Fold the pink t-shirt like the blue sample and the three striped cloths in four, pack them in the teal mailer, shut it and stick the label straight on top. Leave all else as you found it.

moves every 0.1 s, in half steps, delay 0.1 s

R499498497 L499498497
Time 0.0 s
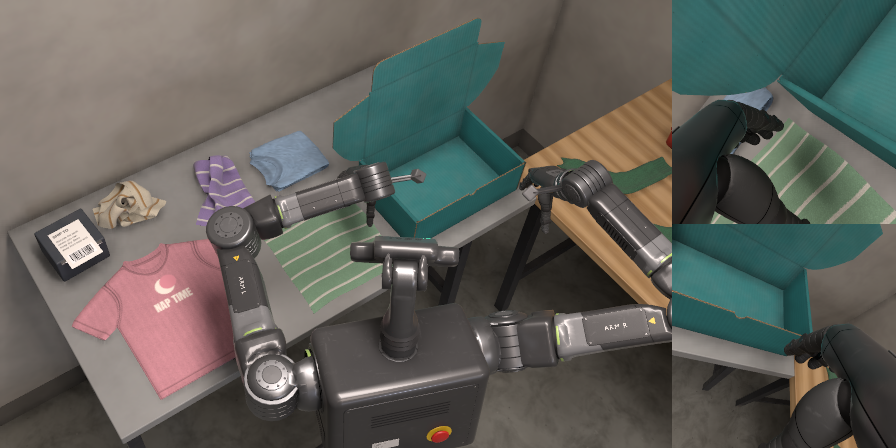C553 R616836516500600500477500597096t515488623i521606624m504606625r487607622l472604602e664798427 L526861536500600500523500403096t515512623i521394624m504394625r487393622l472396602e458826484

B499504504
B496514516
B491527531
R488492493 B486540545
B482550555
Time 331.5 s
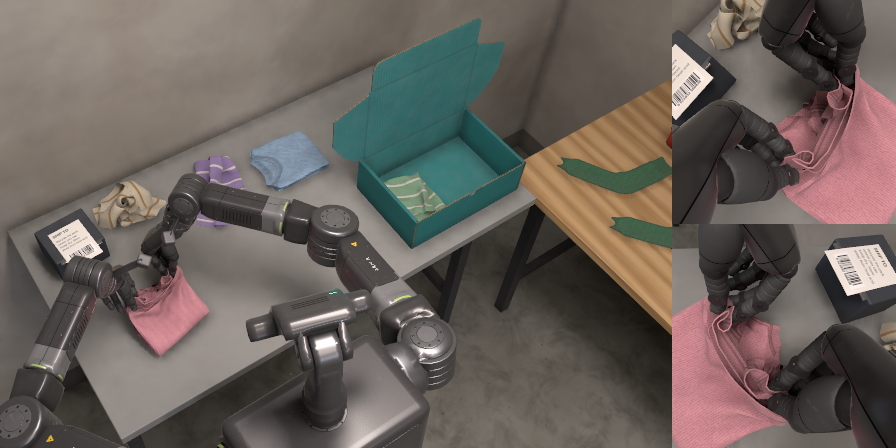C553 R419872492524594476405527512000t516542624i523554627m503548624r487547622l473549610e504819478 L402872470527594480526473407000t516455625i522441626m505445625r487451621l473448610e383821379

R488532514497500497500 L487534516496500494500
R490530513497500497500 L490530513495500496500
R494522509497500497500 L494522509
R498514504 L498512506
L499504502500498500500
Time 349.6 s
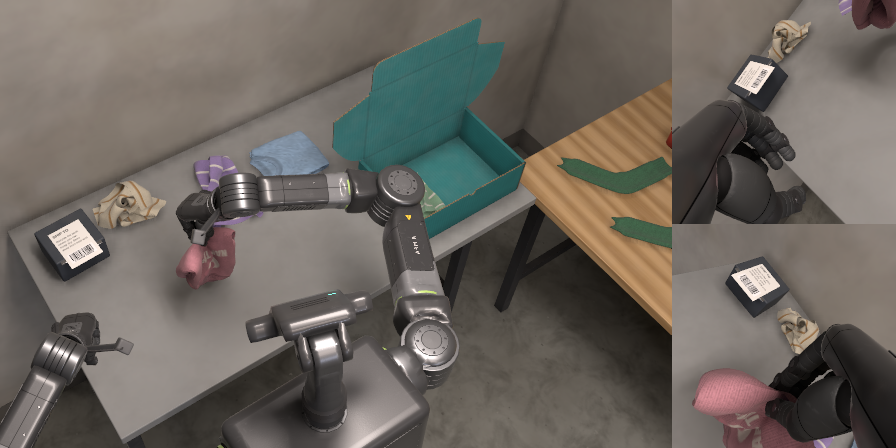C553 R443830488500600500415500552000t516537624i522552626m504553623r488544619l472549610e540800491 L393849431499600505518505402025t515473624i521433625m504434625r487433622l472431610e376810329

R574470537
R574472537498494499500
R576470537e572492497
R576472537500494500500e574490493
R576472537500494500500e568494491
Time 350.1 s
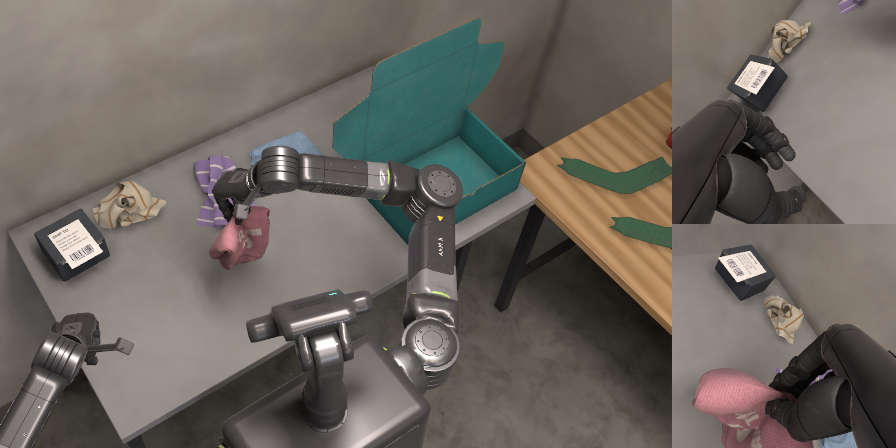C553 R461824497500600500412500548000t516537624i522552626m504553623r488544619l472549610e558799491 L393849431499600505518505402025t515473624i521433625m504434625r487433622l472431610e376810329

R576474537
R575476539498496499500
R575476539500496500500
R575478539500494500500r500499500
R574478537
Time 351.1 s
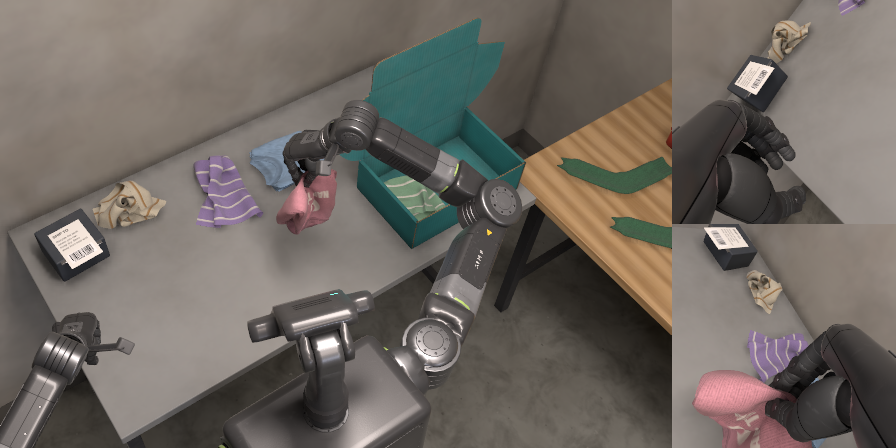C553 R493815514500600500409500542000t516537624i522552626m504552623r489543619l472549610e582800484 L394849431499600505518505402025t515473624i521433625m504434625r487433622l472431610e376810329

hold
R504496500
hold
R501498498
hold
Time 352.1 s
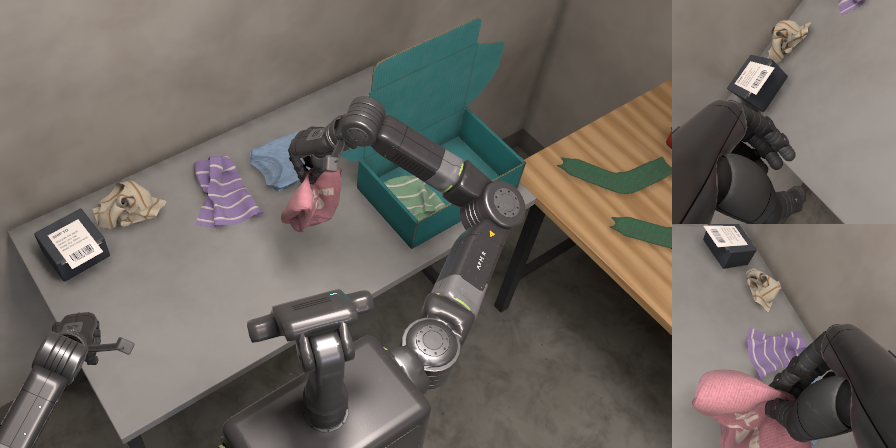C553 R494814514500600500409500541000t517537624i522552626m504552624r489543619l472549610e583800484 L393849431499600505518505402025t515473624i521433625m504434625r487433622l472431610e376810329

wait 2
B501498498
B502491493
B504480486
B505469479
B507459473
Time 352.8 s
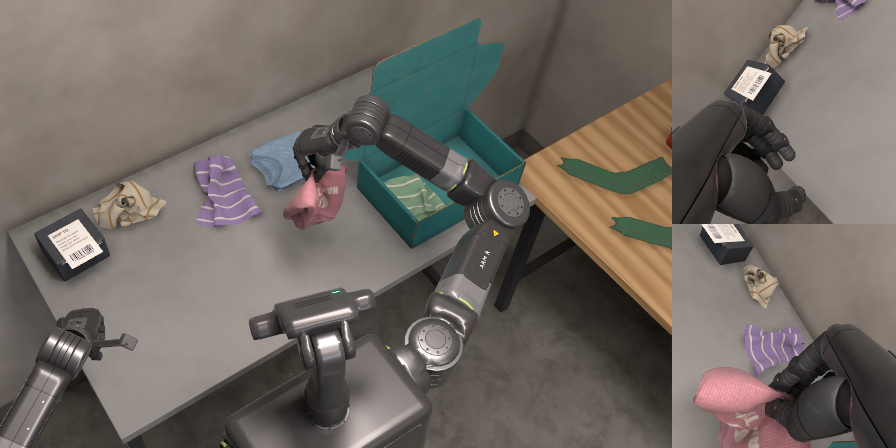C553 R503814519501600500411500545000t516537624i522552626m504552624r489543619l472549610e592800486 L400849440500600505515505401025t515473624i521433625m504434625r487433622l472431610e380810340

B508451467
B510445462
B510440458
B510438457
B510437457
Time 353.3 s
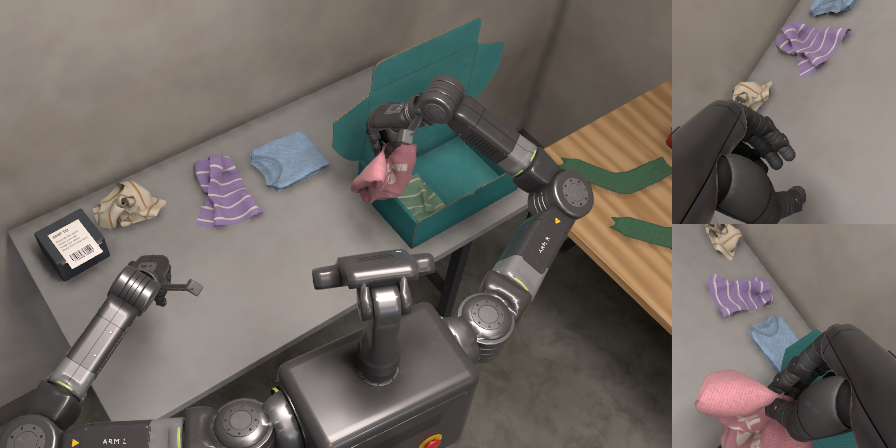C553 R542815537500600500417500556000t516537624i522552626m504552624r489543619l472549610e629800493 L430849472500600505502505400025t515473624i521433625m504434625r487433622l472431610e399810378

B510437456
B510440458
B509445462
B508451467
B507459471
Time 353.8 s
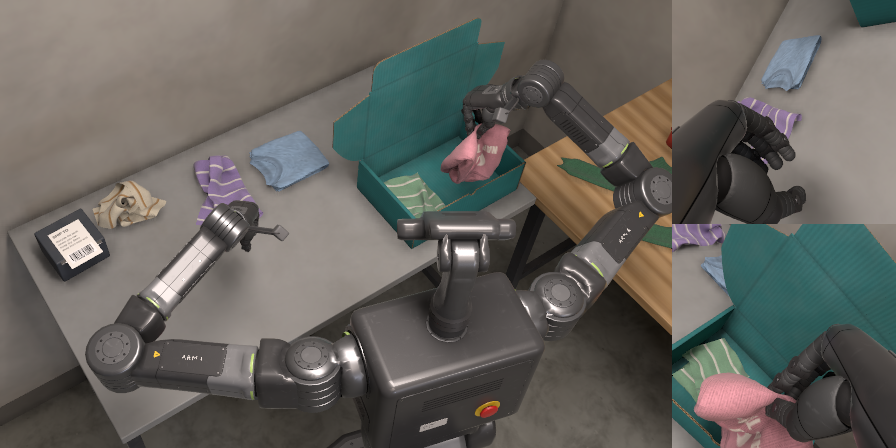C553 R595815552500600500427500569000t516537624i522552626m504552624r489543619l472549610e669800494 L474849506500600505486505401025t515473624i521433625m504434625r487433622l472431610e424810415

B506468477
B504478485
B502488492
hold
hold
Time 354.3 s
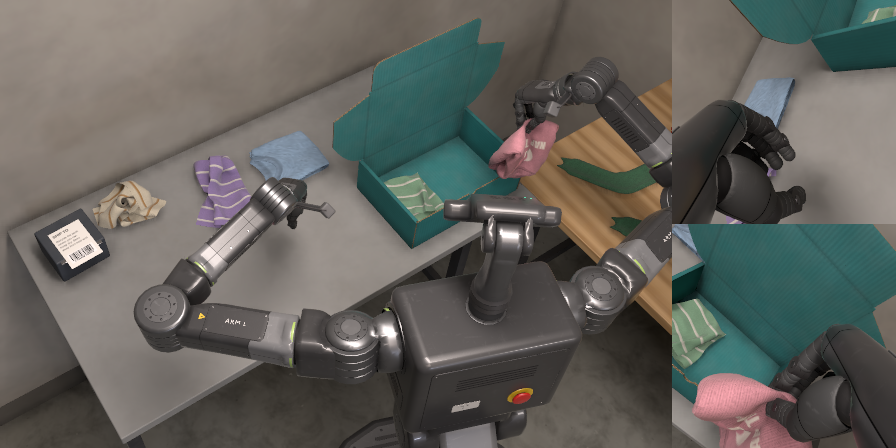C553 R612815554500600500431500572000t516537624i522552626m504552624r489543619l472549610e682800494 L488849515501600505481505402025t515473624i521433625m504434625r487433622l472431610e433810426

hold
hold
hold
hold
hold
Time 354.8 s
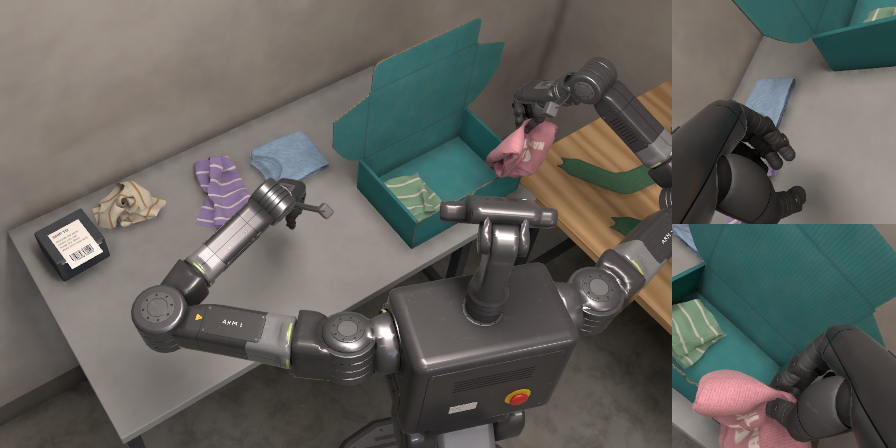C553 R611814554500600500431500572000t516537624i522552626m504552624r489543619l472549610e682800493 L487849515501600505481505402025t515473624i521433625m504434625r487433622l472431610e433810426

hold
hold
hold
hold
hold
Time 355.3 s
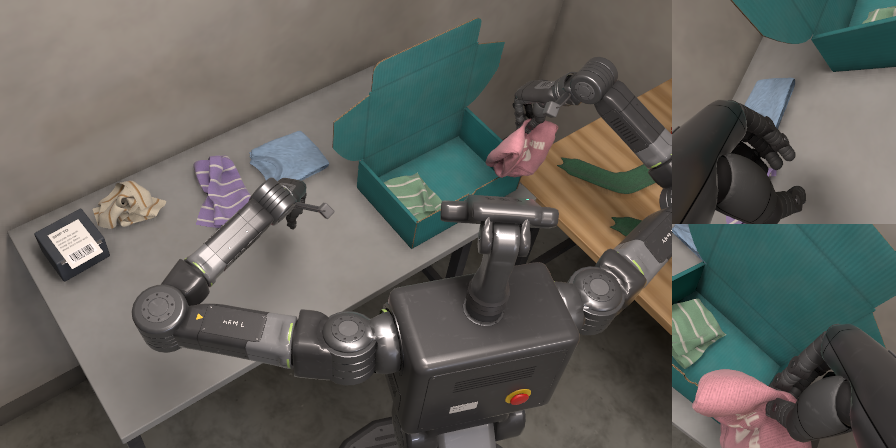C553 R611814554500600500431500572000t516537624i522552626m504552624r489543619l472549610e682800493 L487849515501600505481505402025t515473624i521433625m504434625r487433622l472431610e433810426

hold
hold
hold
hold
hold
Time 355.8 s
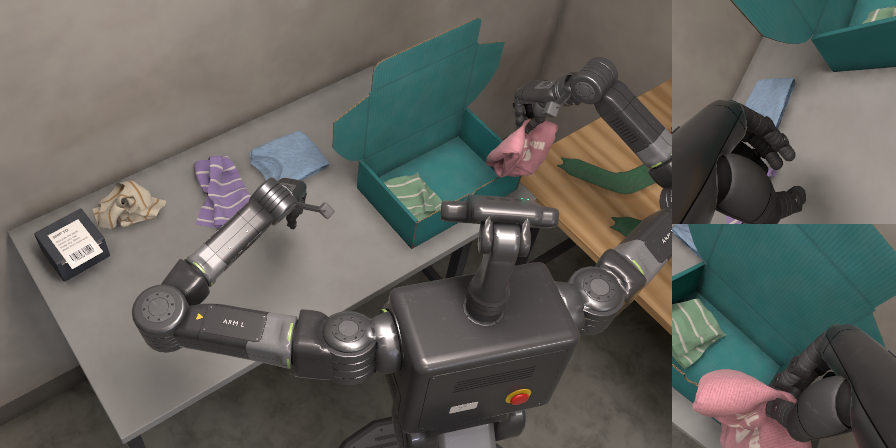C553 R611814554500600500431500572000t516537624i522552626m504552624r489543619l472549610e682800493 L487849515501600505481505402025t515473624i521433625m504434625r487433622l472431610e433810426

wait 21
R502500494500498500500
R505502489500496500500
R508508480500492500500
R511514472500490500500
R513524469500486500500
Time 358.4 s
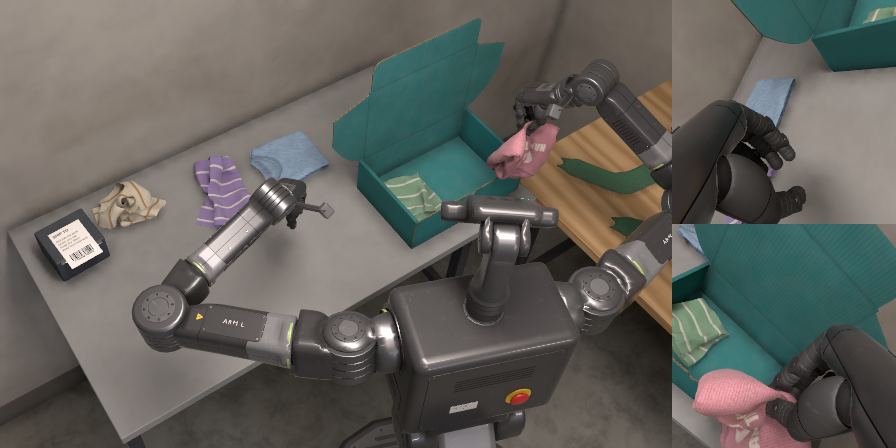C553 R612816551500600500428500569000t516537624i522552626m504552624r489543619l472549610e684801491 L487849515501600505481505402025t515473624i521433625m504434625r487433622l472431610e433810426

R512532470500486500500
R509540478500488500500
R508548486500490500500
R505554493500492500500
R502556496500494500500
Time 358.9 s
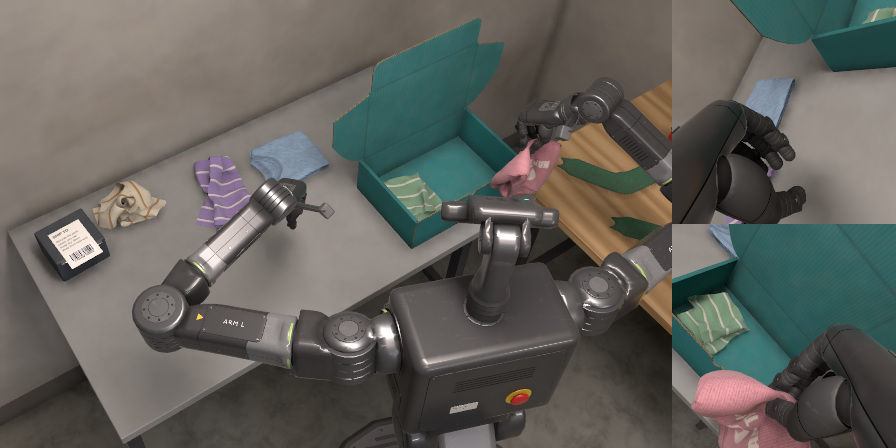C553 R614825547500600500421500562000t516537624i522552626m504552624r489543619l472549610e689805485 L487849515501600505481505402025t515473624i521433625m504434625r487433622l472431610e433810426

R498554499500496500500
R496548505498498499500
R487544516497500497500
R480542527496500494500
R474542532496500494500
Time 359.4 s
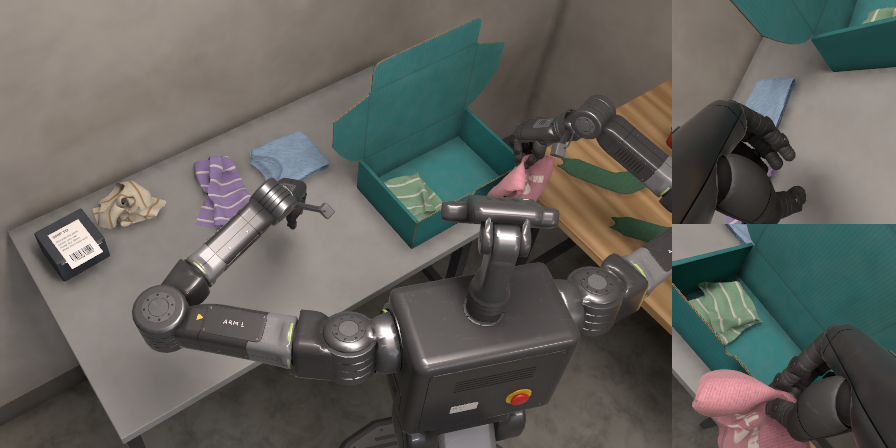C553 R613838548501600499420502560000t516537624i522552626m504552624r489543619l472549610e688808487 L487849515501600505481505402025t515473624i521433625m504434625r487433622l472431610e433810426

R472540536497500492500
R470536535497500492500e464504539
R472532536497500492500
R472530536496500494500
R472530536494500493500
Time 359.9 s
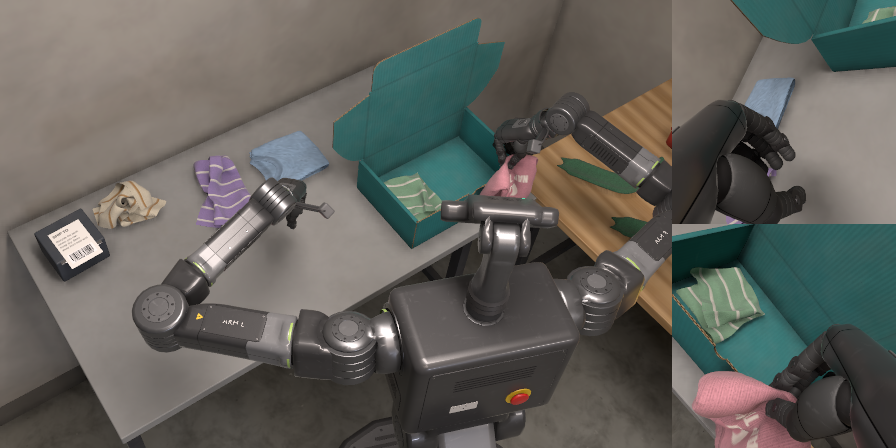C553 R606848558508600494420510560000t516537624i522552626m504552624r489543619l472549610e679810497 L487849515501600505481505402025t515473624i521433625m504434625r487433622l472431610e433810426

R472530536496500494500
R470528537496500494500r499500500
R470526537498500495500
R472524538498502495500
R472524538500504496500r501499500
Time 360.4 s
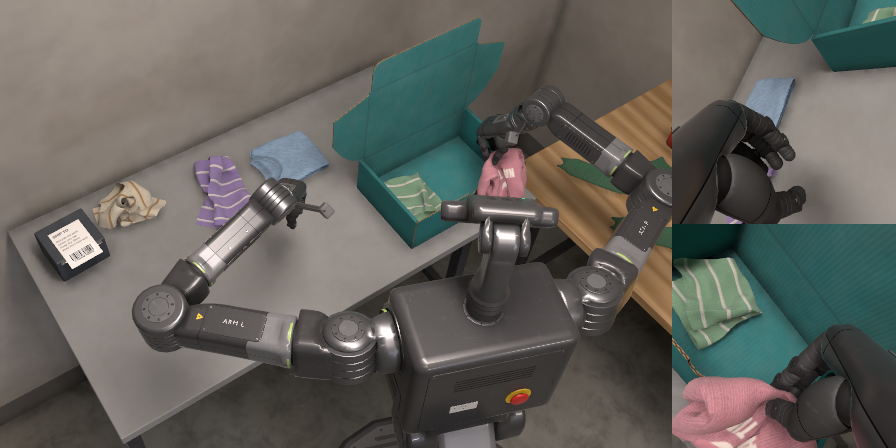C553 R599856568512599490421516559000t516537624i522552626m504552624r488543619l472549610e668813505 L487849515501600505481505402025t515473624i521433625m504434625r487433622l472431610e433810426

R472524538499504497500
R472526536
R475526535
R480522528503502499500
R482516523
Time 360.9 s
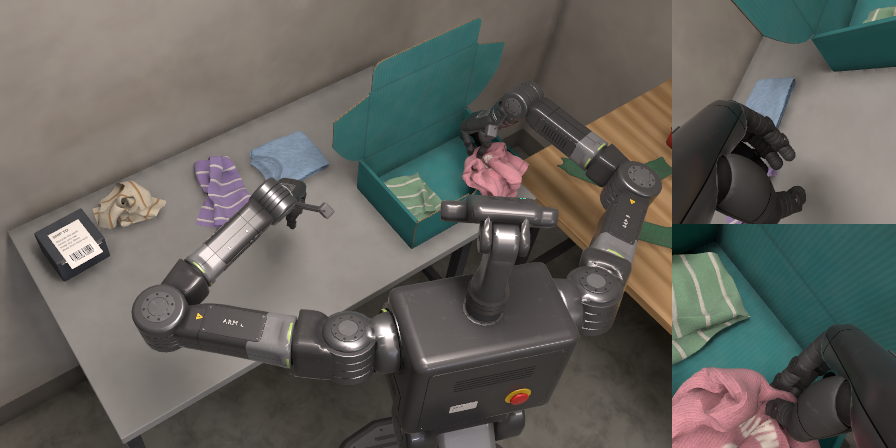C553 R593862577514598489423518561000t516537624i522552626m504552624r489543620l472549610e657816511 L487849515501600505481505402025t515473624i521433625m504434625r487433622l472431610e433810426

R488512514
R493506508500502500500
R498502504
hold
hold
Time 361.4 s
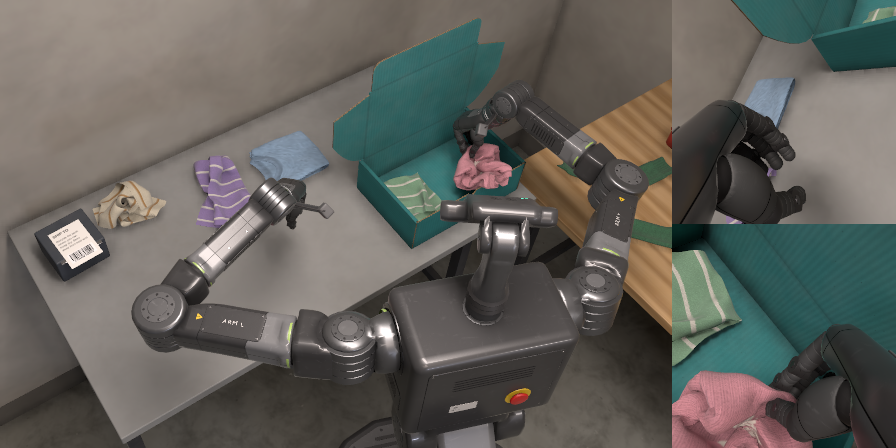C553 R591864580514598489423518562000t516537624i522552626m504552624r489543619l472549610e654816512 L487849515501600505481505402025t515473624i521433625m504434625r487433622l472431610e433810426

hold
hold
hold
R503496499
hold
hold
R503498499
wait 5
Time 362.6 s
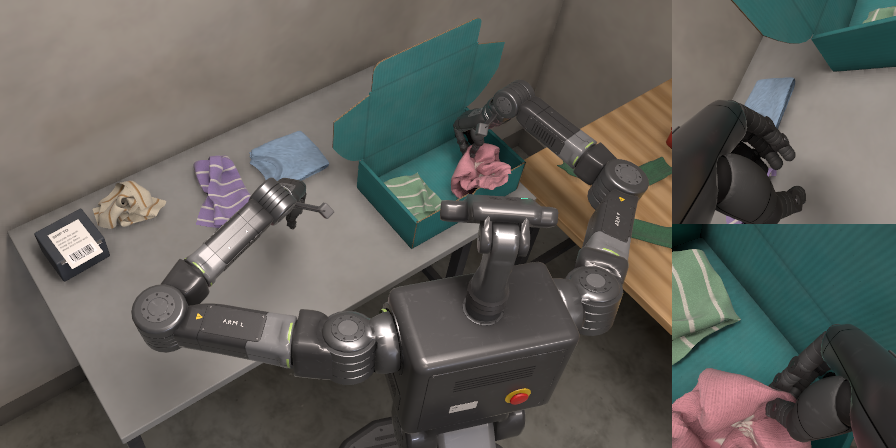C553 R591864580514598489423517562000t516537624i522552626m504552624r489543619l472549610e654816512 L487849515501600505481505402025t515473624i521433625m504434625r487433622l472431610e433810426

R500498500
R497500503
R493504508
R490508513
R486514518501502503500
R485516522503504503500
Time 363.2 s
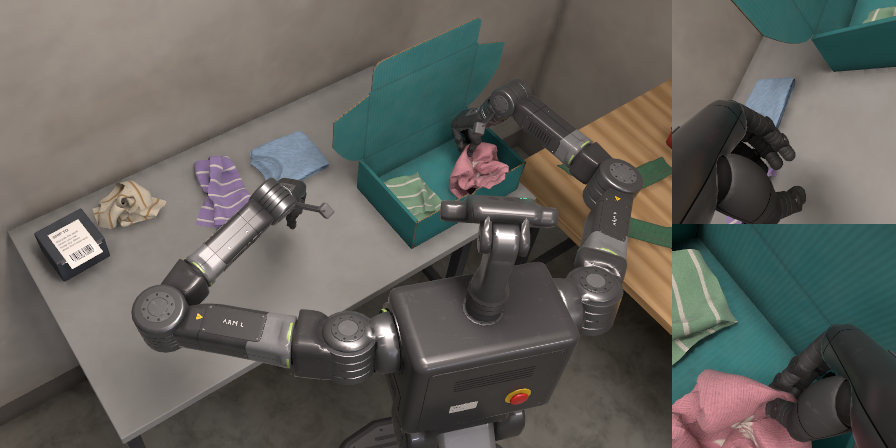C553 R589866582513599489423517562000t516537624i522552626m504552624r489542619l472549610e650817513 L487849515501600505481505402025t515473624i521433625m504434625r487433622l472431610e433810426

R485520522505504504500
R485520522507504505500
R485522522506504507500e484506502
R485522522507504509500e486510503
R485524520512504513500
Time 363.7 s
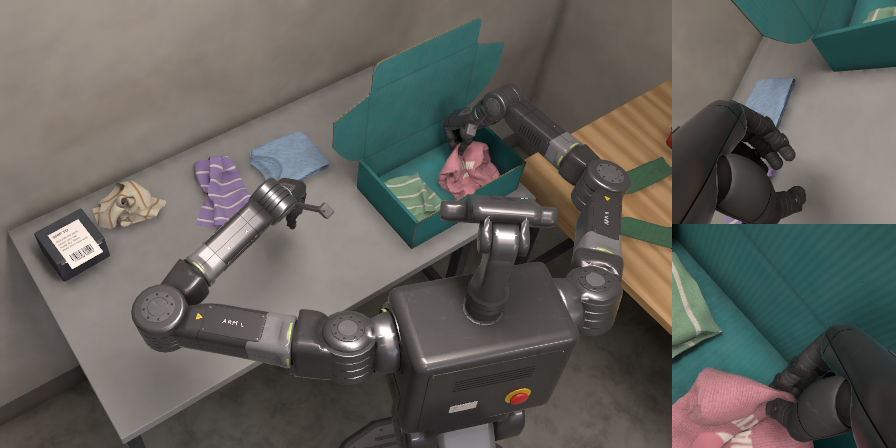C553 R585872589508599493425511565000t516537624i522552626m504552624r489542619l472549610e646820515 L487849515501600505481505402025t515473624i521433625m504434625r487433622l472431610e433810426

R489528517515504517500
R491528516517504518500
R492526514518506518500
R494524510518506518500
R495522507515506517500
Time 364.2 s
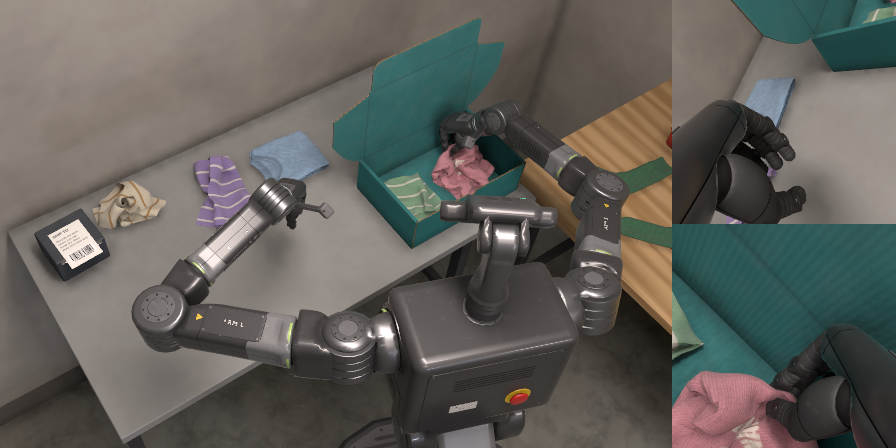C553 R581879593494600507428491568000t516537624i522552626m504553624r489543619l472549610e649827512 L487849515501600505481505402025t515473624i521433625m504434625r487433622l472431610e433810426

R498514506510504513500
R497508503507504509500
R500502500505502504500
R501500498
hold
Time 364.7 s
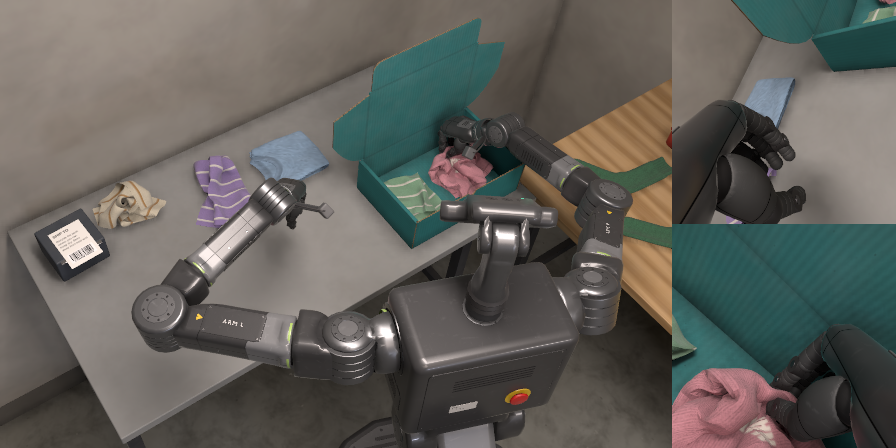C553 R581881594488598512430483569000t516537624i522552626m504553624r489543619l472549610e650830510 L487849515501600505481505402025t515473624i521433625m504434625r487433622l472431610e433810426

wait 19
Rt498508496i496474487
Rt493483500
Rm501491495
Rt497493499
hold
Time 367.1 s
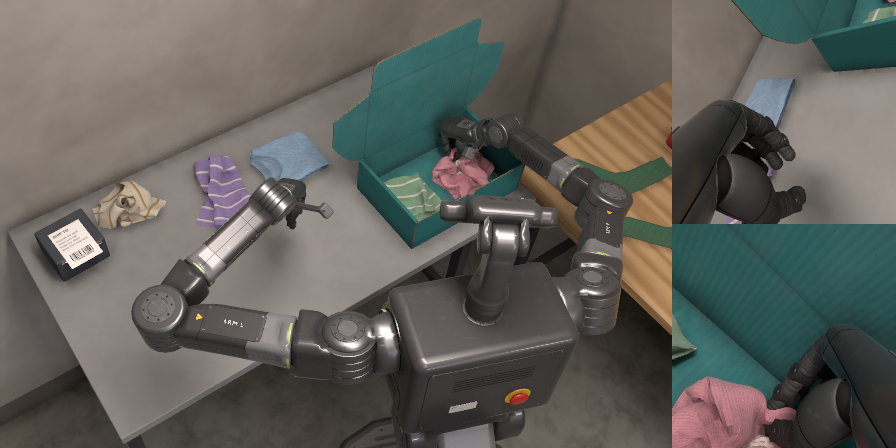C553 R581881594488598512430483569004t509519624i519532617m505544619r489542619l472549610e650830510 L487849515501600505481505402025t515473624i521433625m504434625r487433622l472431610e433810426

hold
hold
Rt501504500
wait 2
R501496498
R501492498
R501484498
R503478499
R503468499
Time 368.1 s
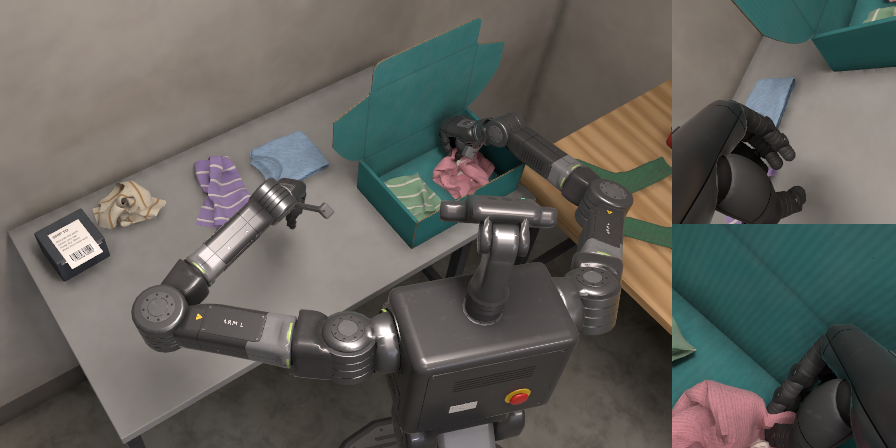C553 R581880594488598512430483569004t509518624i519531617m505543619r489542619l472549610e651829511 L487849515501600505481505402025t515473624i521433625m504434625r487433622l472431610e433810426

R501460498498500499500
R501452498
R502448494497500497500
R505444489497500497500
R506438481497502497500
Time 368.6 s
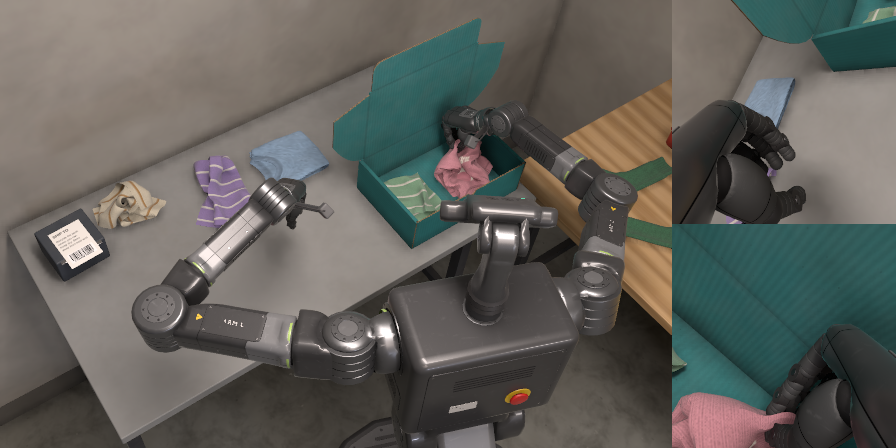C553 R581870594489599511430485570004t508518624i519531617m505543619r489542619l472549610e652824511 L487849515501600505481505402025t515473624i521433625m504434625r487433622l472431610e433810426

R508434471495502496500e522460500
R513432464494504493500
R516436461494504493500
R520442461495504496500
R522446462494504498500
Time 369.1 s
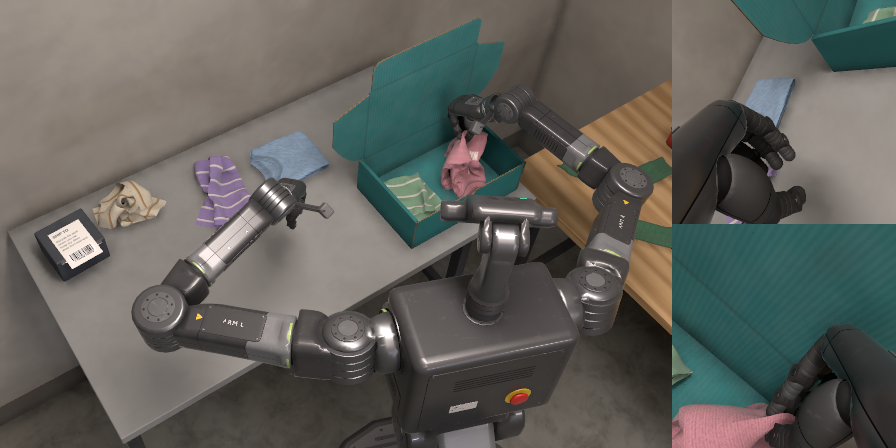C553 R584853585494600507432491572004t508518624i519531616m505543619r489542619l472549610e659816510 L487849515501600505481505402025t515473624i521433625m504434625r487433622l472431610e433810426

R527450461495504496500
R530452458495504496500
R533456455
R535460452496504498500
R535464452
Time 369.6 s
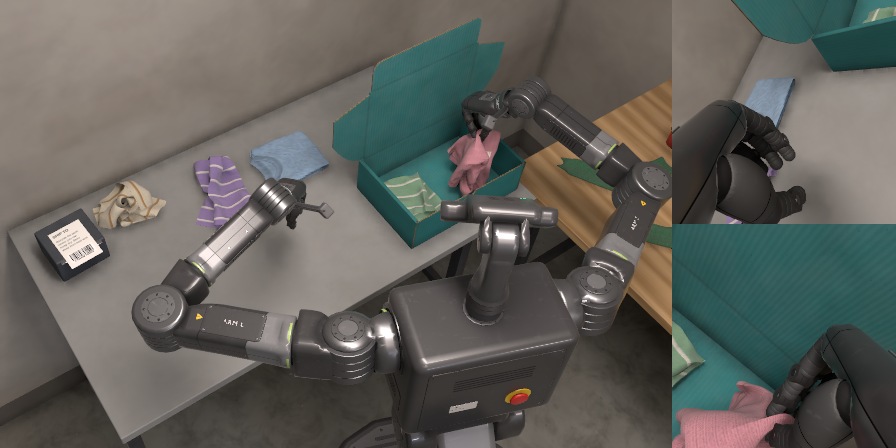C553 R591843575497600504434494575004t508518624i519531616m505543619r489542619l472549610e668811505 L487849515501600505481505402025t515473624i521433625m504434625r487433622l472431610e433810426

R532470455496502498500
R527476461496502498500
R520484473
R511490483
R506494491
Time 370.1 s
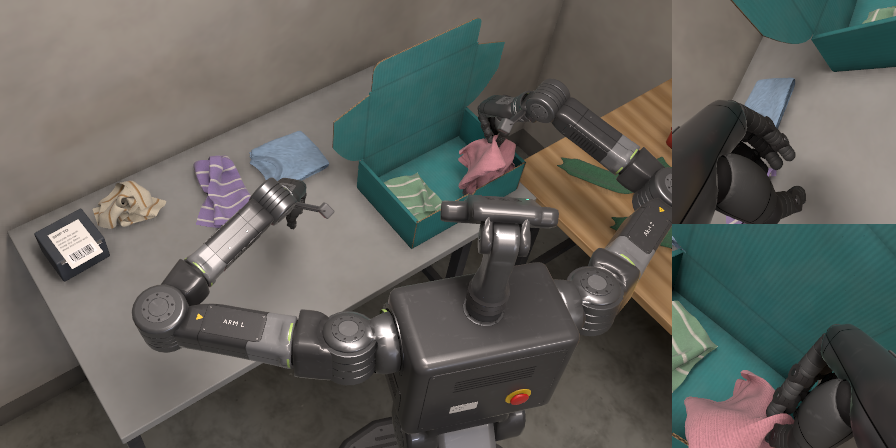C553 R597838567497600503435496576004t508518624i519531616m505543619r489542619l472549610e674809501 L487849515501600505481505402025t515473624i521433625m504434625r487433622l472431610e433810426

R502496494
hold
hold
hold
hold
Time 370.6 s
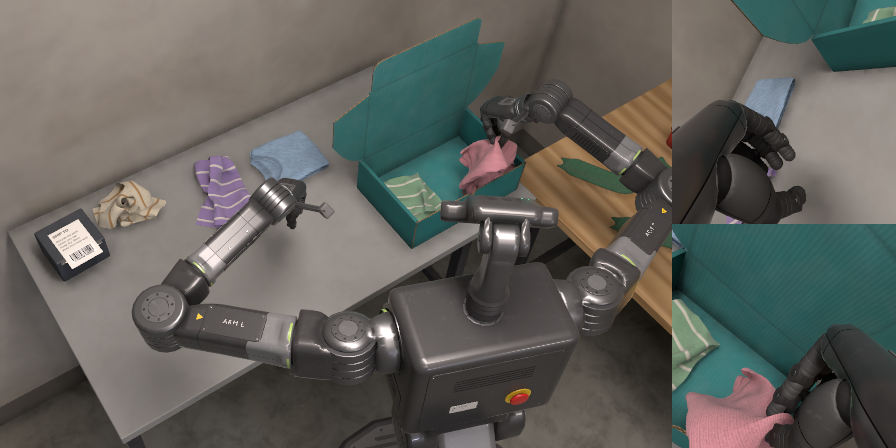C553 R597838567497600502435497576004t508518624i519531616m505543619r489542619l472549610e674809501 L487849515501600505481505402025t515473624i521433625m504434625r487433622l472431610e433810426

hold
hold
hold
hold
hold
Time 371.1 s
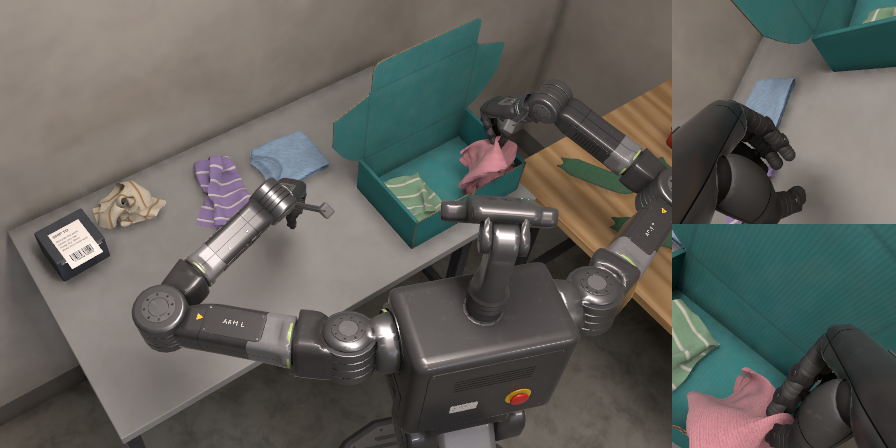C553 R597838567497600502435497576004t508518624i519531616m505543619r489542619l472549610e674809501 L487849515501600505481505402025t515473624i521433625m504434625r487433622l472431610e433810426

hold
R500492500501498498500
R497486501501496498500
R495474502500490500500
R494464504498484499500e484480513
R493452508497478497500
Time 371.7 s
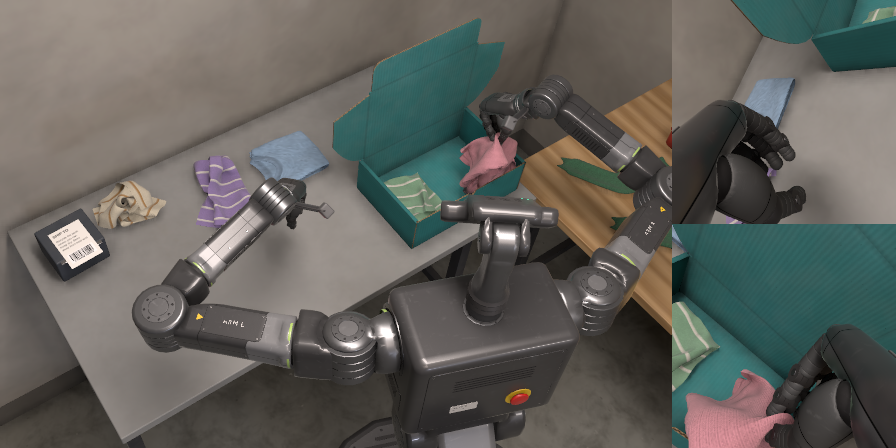C553 R596834568498600502430497572004t508518624i519531616m505543619r489542619l472549610e673807502 L487849515501600505481505402025t515473624i521433625m504434625r487433622l472431610e433810426

R492446510497474497500
R491448505499470497500
R497454503499468497500
R500460500500466500500
R503464499500464500500
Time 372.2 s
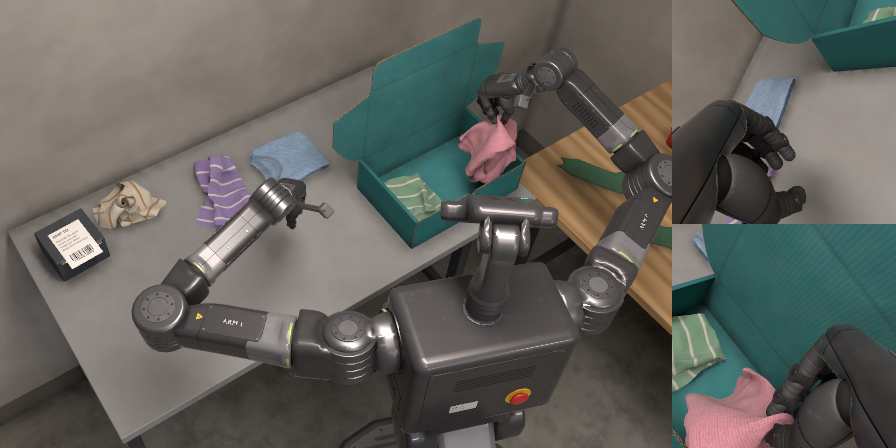C553 R595823569500600500415500552004t508518624i519531616m505543619r489542619l472549610e666803507 L487849515501600505481505402025t515473624i521433625m504434625r487433622l472431610e433810426

R503466499500464500500
R502468501500464500500
R504470502500464500500
R506472502500464500500
R507474503500464500500
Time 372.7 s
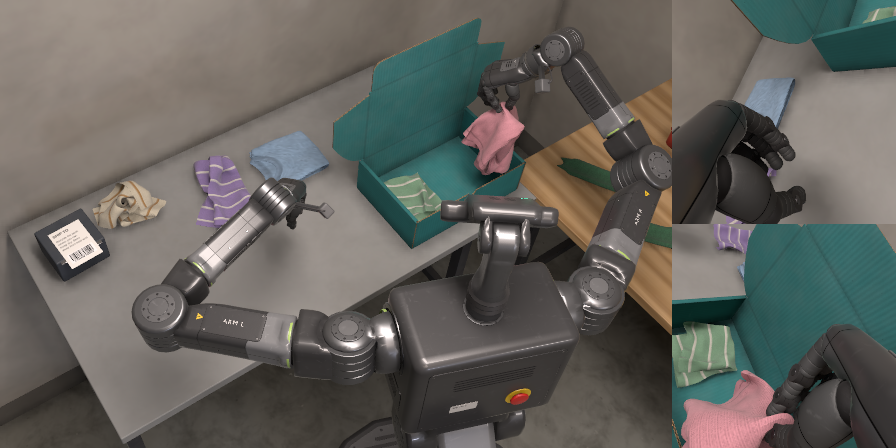C553 R595816570500600500403500524004t508518624i519531616m505543619r489542619l472549610e660800510 L487849515501600505481505402025t515473624i521433625m504434625r487433622l472431610e433810426

R508478501500462500500
R508482501500462500500
R507486503501464498500
R507490503501468498500
R506494502500474500500
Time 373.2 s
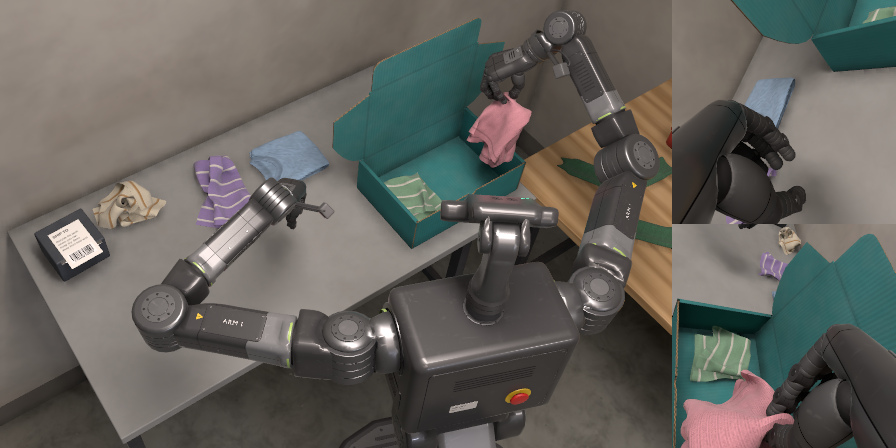C553 R597812571500600500400500493004t509518624i519531616m505543619r489542619l472549610e651797514 L487849515501600505481505402025t515473624i521433625m504434625r487433622l472431610e433810426

R504496500500482500500
R504496500500488500500
hold
hold
hold
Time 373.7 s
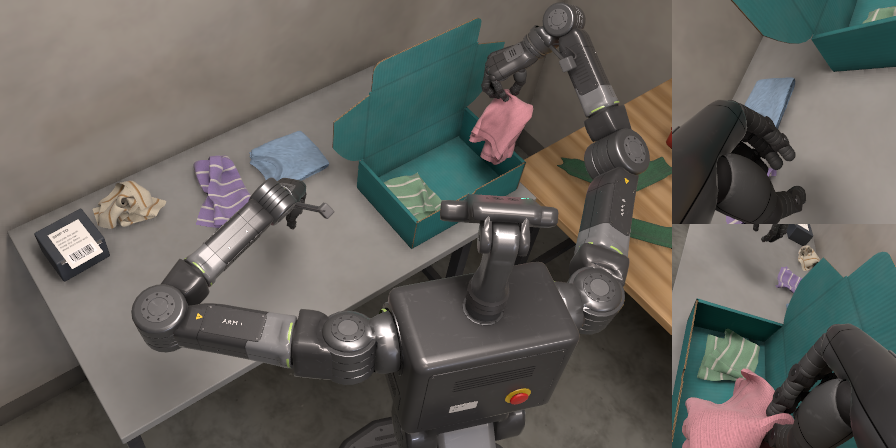C553 R598812571500600500401500484004t509518624i519531616m505543619r489542619l472549610e647795515 L487849515501600505481505402025t515473624i521433625m504434625r487433622l472431610e433810426

hold
B501494503
B504482508
B507468515
B509456521
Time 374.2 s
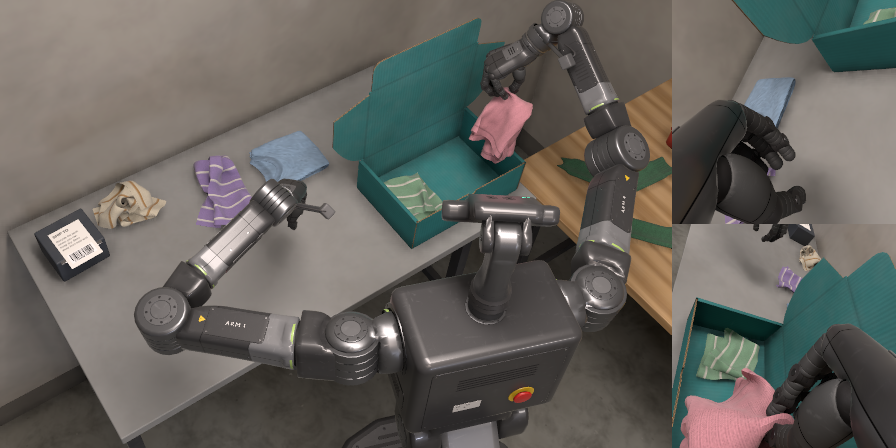C553 R599811574501600500402501482004t509518624i519531616m505543619r489542619l472549610e652795520 L490850515502600505483505402025t515473624i521433625m504434625r487433622l472431610e440810427

B511447524
B512442527
B513441528
B512445527
B511449524
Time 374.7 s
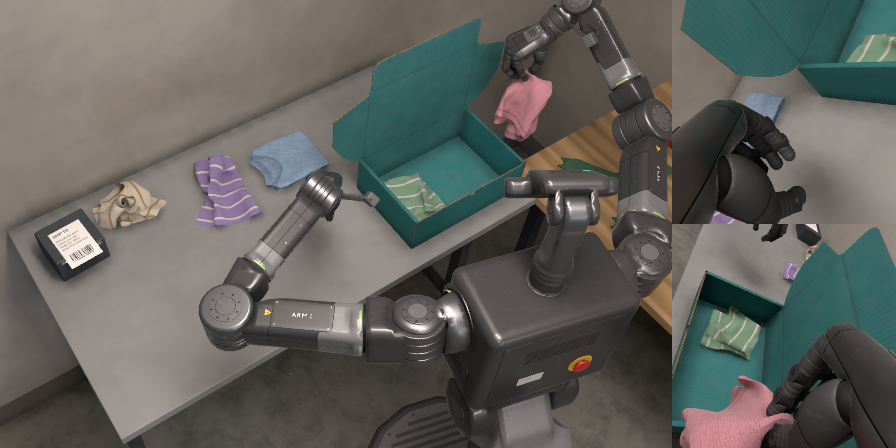C553 R613812591500600500404500472004t509518624i519531616m505543619r489542619l472549610e668795541 L510849522500600505493505400025t515473624i521433625m504434625r487433622l472431610e466810427

B509458519
B507470514
R496496494 B503484508
hold
hold
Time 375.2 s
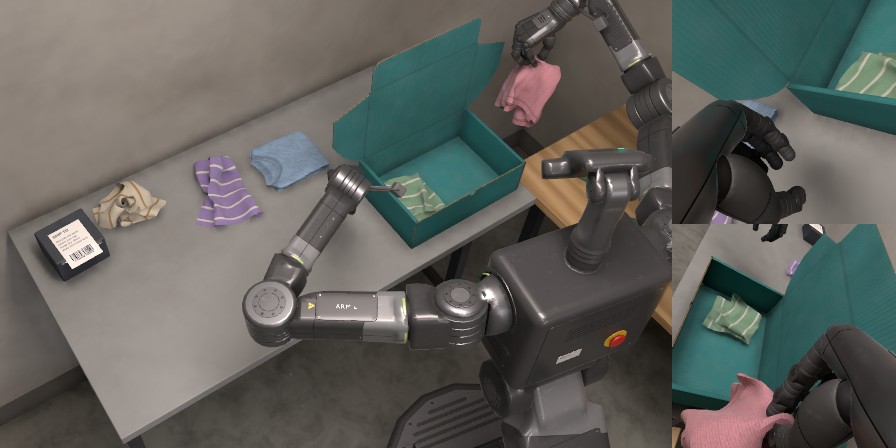C553 R618812600500600500405500468004t509518624i519531616m505543619r489542619l472549610e676795551 L518849525500600505497505400025t515473624i521433625m504434625r487433622l472431610e479810428

hold
hold
hold
hold
hold
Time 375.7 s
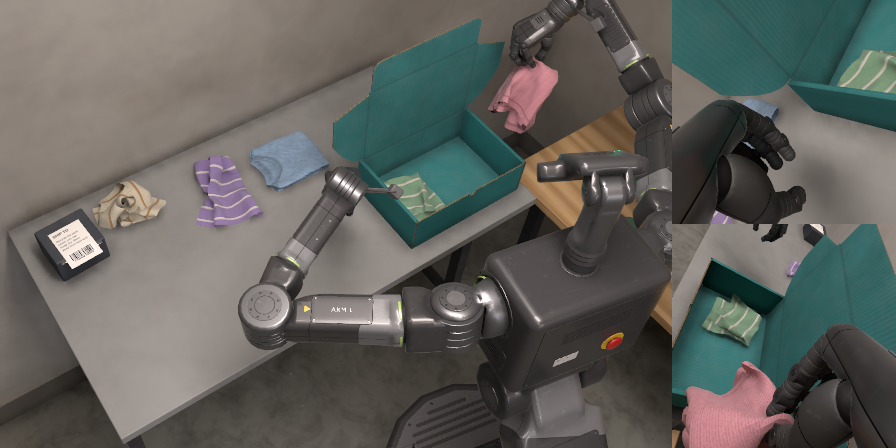C553 R617812599500600500405500468004t509518624i519531616m505543619r489542619l472549610e675795551 L517849525500600505497505400025t515473624i521433625m504434625r487433622l472431610e479810429

hold
hold
hold
hold
hold
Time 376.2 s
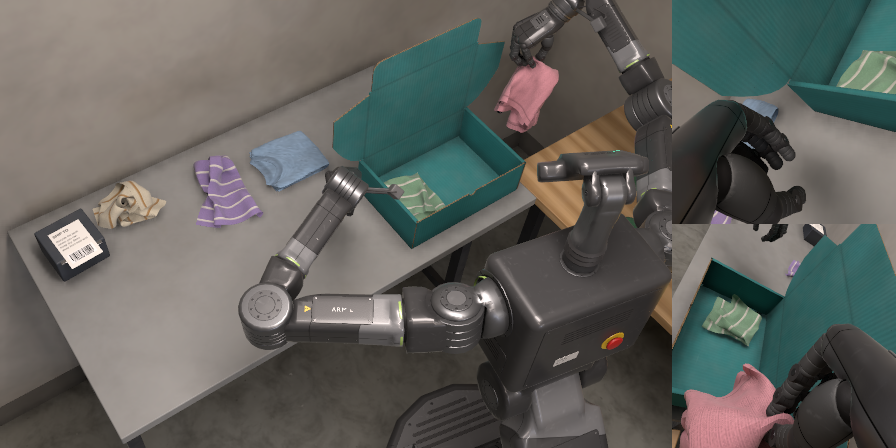C553 R617812599500600500405500468004t509518624i519531616m505543619r489542619l472549610e675795551 L517849525500600505497505400025t515473624i521433625m504434625r487433622l472431610e479810429

hold
hold
hold
hold
hold
